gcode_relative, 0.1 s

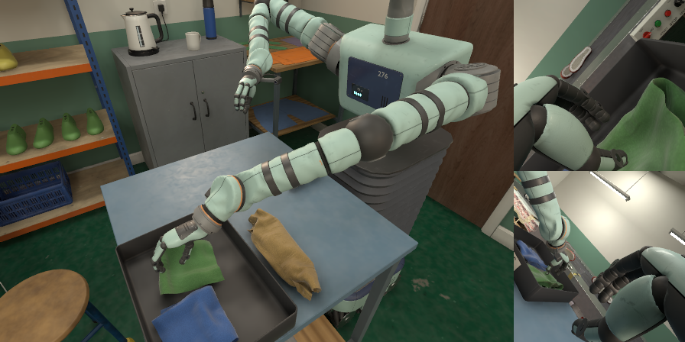R 438 -192 204, 47 36 -81, 63 50 59, 30, tips 13 18 104, 17 61 105, 3 61 105. L 786 102 51, 32 0 -95, -95 0 -32, 32, tips 13 -17 105, 18 -62 106, 3 -62 105. Base. Camera 821 516 576, -41 -68 -60, -85 52 -1

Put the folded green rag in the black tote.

T1 G91 G1 X0.0 Y0.0 Z0.0 A0.0 B0.0 C0.0 S29.7
T2 G91 G1 X-3.1 Y1.8 Z5.7 A0.0 B0.4 C-0.2 S32.2
